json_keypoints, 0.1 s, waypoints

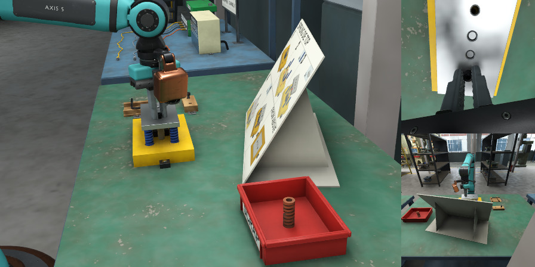R 534 -278 97, 0 1 -100, 100 -9 0, 12. Camera 99 -1221 465, 46 80 -38, 85 -52 -6
{"arm": {"points": [533.2, -279.1, 217.2, 517.6, -277.0, 97.1, 549.5, -279.8, 97.2]}}

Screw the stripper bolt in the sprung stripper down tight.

{"arm": {"points": [533.5, -278.8, 217.8, 526.2, -272.8, 97.7, 541.2, -285.9, 97.8]}}
